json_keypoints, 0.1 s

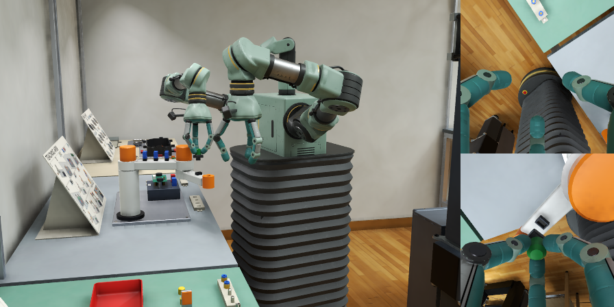R 405 115 246, 7 20 -98, -91 -39 -15, 16, tips 0 -16 146, 14 8 146, -14 8 146. L 419 521 298, 0 0 -100, 96 -27 0, 62, tips 0 38 146, 34 -19 147, -34 -19 147. Base. Camera 874 1616 522, -36 -92 -18, -93 36 -1
{"right": {"points": [396.6, 90.0, 362.9, 421.1, 121.5, 248.3, 388.5, 107.5, 243.1], "thumb": [0.0, -16.3, 146.4], "index": [13.6, 7.6, 146.4], "middle": [-13.9, 7.9, 146.3]}, "left": {"points": [418.5, 520.7, 417.9, 458.1, 509.5, 297.9, 379.3, 531.7, 297.8], "thumb": [0.0, 38.5, 146.2], "index": [34.3, -19.5, 146.8], "middle": [-33.7, -19.3, 146.6]}, "base": [0.0, 0.0, 0.000]}

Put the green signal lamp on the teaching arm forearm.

{"right": {"points": [396.7, 92.9, 335.3, 415.2, 122.5, 220.0, 396.1, 114.2, 216.7], "thumb": [0.0, -7.4, 142.4], "index": [3.5, 0.7, 141.4], "middle": [-3.8, 2.0, 141.2]}, "left": {"points": [418.6, 520.1, 418.2, 458.0, 508.9, 298.3, 379.6, 531.0, 298.1], "thumb": [0.0, 38.4, 146.1], "index": [34.6, -19.5, 146.1], "middle": [-33.7, -18.8, 146.5]}, "base": [0.1, 0.0, 0.000]}
